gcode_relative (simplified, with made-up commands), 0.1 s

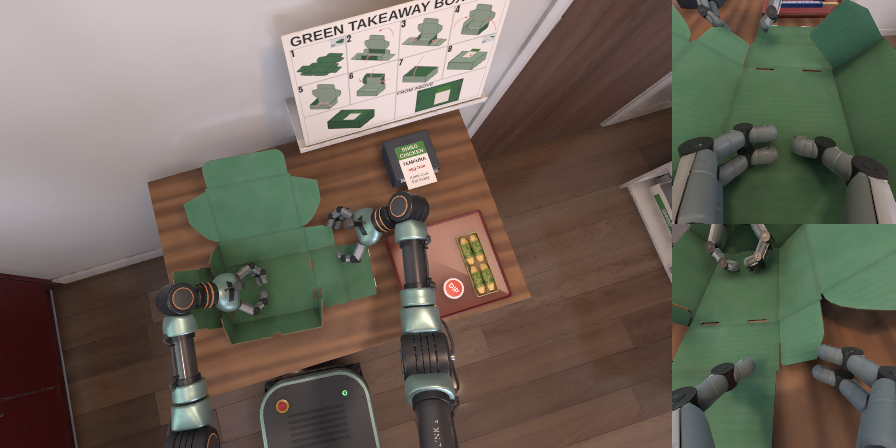R 610 -180 31, -4 71 -71, 100 2 -4, 60, tips 0 -38 136, 12 41 137, -12 37 137. L 531 17 13, 1 -74 -67, -100 0 -2, 13, tips 0 16 130, 12 -15 130, -12 -13 129. Base. Camera 418 -143 1147, 21 -4 -98, -20 -98 0

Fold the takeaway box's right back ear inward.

T1 G91 G1 X-9.5 Y6.0 Z3.0 A0.0 B0.0 C0.0 S58.2
T2 G91 G1 X0.0 Y-0.5 Z0.0 A0.0 B0.0 C0.0 S24.0
M100 (base) 0.2 -0.2 -0.1
